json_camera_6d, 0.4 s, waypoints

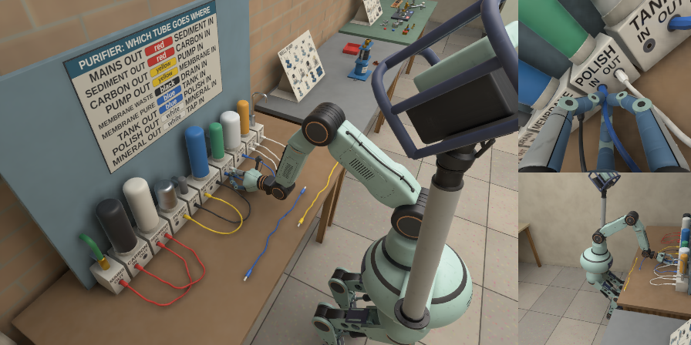R -114 14 1341, -81 -16 56, 37 61 70, 3, tips 0 -8 146, 6 8 144, -6 8 145. Base. Camera 1766, 0 -73 -68
{"arm": {"position": [-0.114, 0.014, 1.341], "rotation": [0.461, -0.774, 0.434, 0.365, 0.612, 0.702], "gripper": 0.003, "thumb": [0.000, -0.008, 0.146], "index": [0.006, 0.008, 0.144], "middle": [-0.006, 0.008, 0.145]}, "base": [0.000, 0.000, 0.000]}

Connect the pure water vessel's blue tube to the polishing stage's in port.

{"arm": {"position": [-0.114, 0.014, 1.342], "rotation": [0.462, -0.773, 0.434, 0.362, 0.611, 0.704], "gripper": 0.009, "thumb": [0.000, 0.015, 0.132], "index": [0.005, -0.009, 0.144], "middle": [0.002, -0.012, 0.137]}, "base": [0.000, 0.000, 0.000]}
